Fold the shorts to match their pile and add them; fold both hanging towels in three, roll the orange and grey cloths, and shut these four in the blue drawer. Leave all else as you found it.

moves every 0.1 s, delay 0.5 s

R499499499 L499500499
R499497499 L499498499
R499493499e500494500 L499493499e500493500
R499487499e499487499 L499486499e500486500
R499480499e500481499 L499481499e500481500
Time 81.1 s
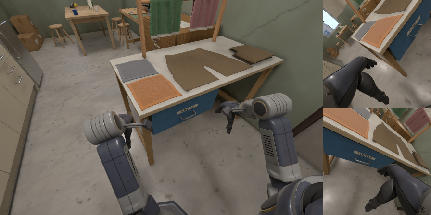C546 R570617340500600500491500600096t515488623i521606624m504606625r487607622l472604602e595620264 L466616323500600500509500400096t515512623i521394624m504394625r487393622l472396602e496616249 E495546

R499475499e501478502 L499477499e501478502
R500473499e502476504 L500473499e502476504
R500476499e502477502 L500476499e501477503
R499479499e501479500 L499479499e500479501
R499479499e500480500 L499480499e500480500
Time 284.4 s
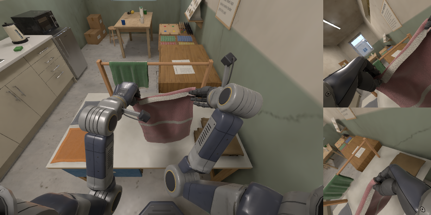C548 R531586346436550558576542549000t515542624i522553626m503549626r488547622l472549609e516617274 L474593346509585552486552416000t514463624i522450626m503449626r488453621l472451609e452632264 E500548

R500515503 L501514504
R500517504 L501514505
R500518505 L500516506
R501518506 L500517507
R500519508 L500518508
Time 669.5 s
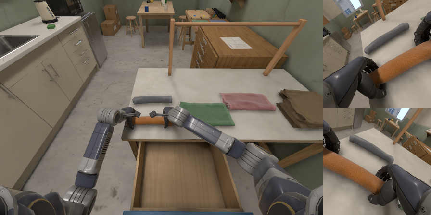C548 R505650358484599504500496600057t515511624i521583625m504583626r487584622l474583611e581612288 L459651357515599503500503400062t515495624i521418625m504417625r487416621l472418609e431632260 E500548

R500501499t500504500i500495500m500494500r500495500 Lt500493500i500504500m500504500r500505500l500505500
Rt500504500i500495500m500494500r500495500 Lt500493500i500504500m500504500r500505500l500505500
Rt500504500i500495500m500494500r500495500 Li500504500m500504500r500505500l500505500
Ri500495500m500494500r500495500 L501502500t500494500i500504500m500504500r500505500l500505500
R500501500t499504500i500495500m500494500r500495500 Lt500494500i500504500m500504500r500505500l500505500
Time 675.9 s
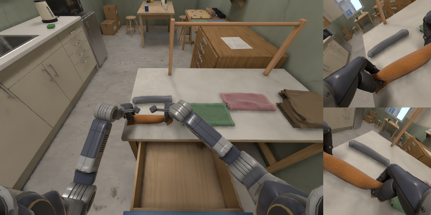C548 R506642356484599504499496600007t515528625i517551626m503549626r487547621l472586610e571621281 L460642356516599505501504400006t518470625i523448626m505449627r487452622l472451609e430631263 E500548

R502499498e484507490 L501499497
R505497493e492506491 L504496493
R507494488 L507493488
R509492485501501500500 L509492485
R509491484 L510491483
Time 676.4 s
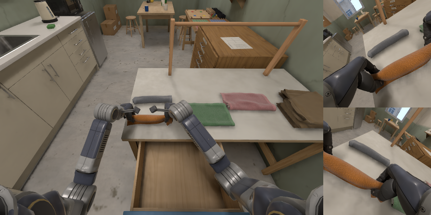C548 R506642356484599504499496600007t515528625i517551626m503549626r487547621l472586610e560628274 L460642356516599505501505400006t518470625i523448626m505449627r487452622l472451609e430631263 E500548

R510492483 L510492483t500472490i496517493
R511493482 L511493482t501468488i496519492m500511495
R512494481500500499500 L512493482t501463485i495521491m500512494
R513494481 L513494481501500500500t502459481i493522489m500513493
R514495480501499500500 L513494480t502463484i496522490m499511494
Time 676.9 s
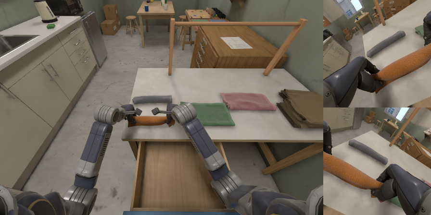C548 R509638351484599505500495600007t515528625i517551626m503549626r487547621l472586610e558630269 L463639350516599505501505400006t518470625i523448626m505449627r487452622l472451609e432632260 E500548

R515496480 L514496479t501471489i498517492m499509495
R516498480 L515498479t501473490i497517493
R517499479 L516499479t501473491
R518501477 L518501478t501473491
R519503475 L520502476t500469489m501510495
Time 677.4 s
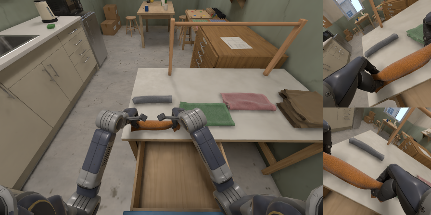C548 R516635341484599505499494600007t515528625i517551626m503549626r487547621l472586610e559633259 L470635341516599506501506400005t516469625i522448626m505449627r487452622l472451609e436634255 E500548

R520504474 L521504474t501464486i491516493m501511494
R521505475 L521505474t502460482i491519491m501513493
R521506476 L521506476t503456479i491521489m500514492
R521507478 L521507478t504453476i493525487m500515492
R521509481500501499500 L520509481t504457479i495524488m501514492
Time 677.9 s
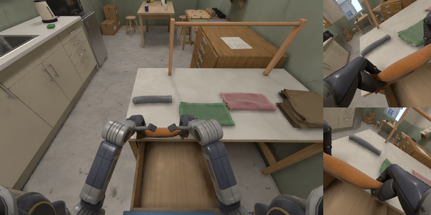C548 R525636329484599506499494600007t515528625i517551626m503549626r487547621l472586610e556636243 L479636329516599506501506400006t517471626i528450625m504449627r487452622l472451609e440635247 E500548

R519510485 L518510485t502465485i496521490m499512494
R518512489 L517512489501501500500t501473490i497517493m500509495
R517516492501500500500 L515516492t502471489i497518492m502510495
R515522493502500500500 L515522493502500500500t503466486i496521491m503511494e508496475
R514526493502500500500t503529490i502483493m502491495 L514526494t503461483i493522490m501514493e509494472
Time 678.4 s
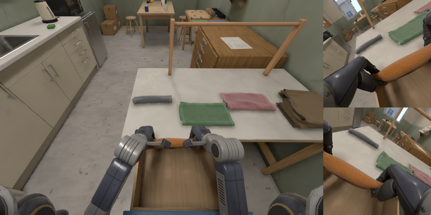C548 R537640317485599506500494600007t515528625i517551626m503549626r487547621l472586610e547634224 L492640316516599506501506400005t516469625i522448626m504449627r487452622l472451609e445636236 E500548

R513529494502500500500t503533487i502480491m502490494 L512529494502500500500t504457479i495525487m502515492e508493473
R511531495502500500500t503535486i500479491m502489494 L510531495502500500500t505454476i496527486m500516491
R507531497502500499500t501527491i497484493m501491495 L508532497502500500500t505452474i495528485
R504530499503500499500t501525492i498485494 L504530499503500500500
R502529500504500500500e503496490 L501529500504500499500
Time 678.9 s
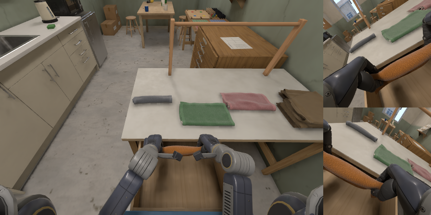C548 R545650313484598508500492600007t515528625i518551626m503549627r487547621l472586610e539629213 L499650313515599508500508400005t516469625i522448626m505449627r487452622l472451609e448634226 E500548

R500528501505500500500 L500528501505500499500
R500527502506500500500i493489495 L500527503506499500500
R500526504506500500500 L500526504506499500500
R499524505505500500500 L499525504505500500500t504460481i496525488m501514492
R500523506505500500500i496486494 L499523505505500500500t503467487i497521491m501512494
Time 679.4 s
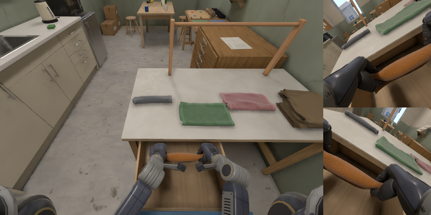C548 R549667312485598512500487599007t517527625i527548625m505549627r487547621l472586610e536625207 L503667312516598512500513401004t516468625i522447626m504449627r487452622l472451609e450631216 E500548

R500521507505500500500 L499521507505500500500t501474491i497517493m501510495
R500519508504500500500 L499519508504500500500
R500518509503500500500m500491495 L499518510504500500500
R500516511503500500500 L500517511503500500500t501471490m500511494
R500515511503500500500 L500515512503500500500t501466487i492516493m500512494
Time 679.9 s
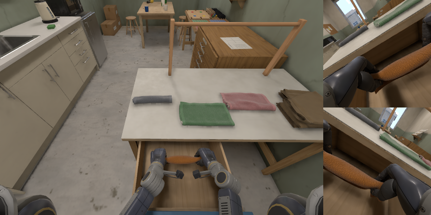C548 R549681315484596522500478598007t516528625i523551626m505549627r487547621l472586610e539625205 L503681315516596522500522402005t516468625i522447627m504449627r487452622l472451609e451630213 E500548

R500513512503500500500 L499513512503500500500t502462484i492518492m500514493
R500512512503500499500 L499511511503500500500t503460482i492520490m501514492
R500509509503500499500 L499509509503500500500t502468488i495517493m502511494
R500504505 L499505505t503469488
R500501501t501526491i496484493 Lt503467487i496520491m503511494
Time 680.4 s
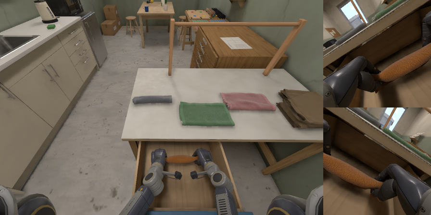C548 R549691321484595528500472596007t517528625i523551626m504549627r487547621l472586610e544628210 L503691321515595528500528404006t517470626i527450626m504448628r487452622l472451609e452632218 E500548

Rt501525491i496485493 L500499499t502473490i496516493m501510494
hold
Rt501525492
Lm503510495
hold
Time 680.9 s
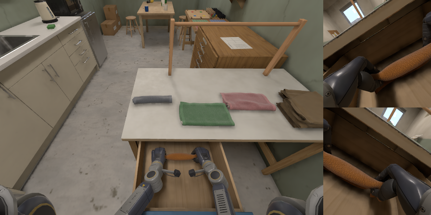C548 R549695325485594531499469595007t517528625i523551626m504550627r487547621l472586610e547630213 L503695325516594531500531405005t516469625i524448626m503449627r487452622l472451609e450633223 E500548

R499500500 L500500501
R499501502 L500502502
R500502503 L499503503
R500502504 L499503504
R500503504 L500503504
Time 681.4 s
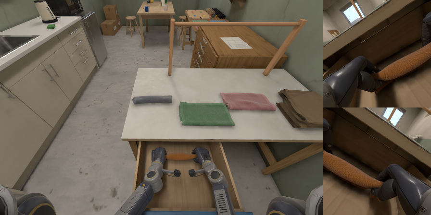C548 R549695325485594531499469595007t516529625i520552626m504550627r487547621l472586610e547630213 L503695325516594531500531405005t518469625i527448626m503449627r487452622l472451609e450633223 E500548

R499503504 L500503504
R499502504501500501500 L500503504
R499502504 L500502504
R500503503 L500502504501500500500
R500502503 L499503504
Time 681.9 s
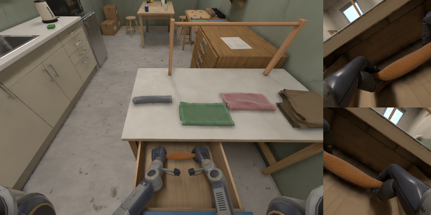C548 R549696327485594531499469595007t516529625i520552626m504550627r487547621l472586610e547631215 L503696327516594531500531405005t518469625i527448626m504448627r487452622l472451609e449634226 E500548

R500502504 L500503504
R500502504 L500502504
R499502504 L500502504
R499502504 L500502504
R500502504501500500500 L500502504
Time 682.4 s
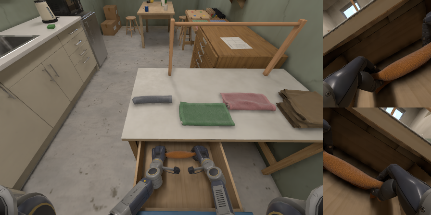C548 R549698329484594531500468595007t516529625i520552626m504550627r487547621l472586610e548632217 L503698329515594532500532405005t518469625i527448626m504448627r487452622l472451609e447635230 E500548

R500502504 L500503503
R500502504 L499502504
R500502504 L500502504
R500502505 L500502505
R500502505 L499502505
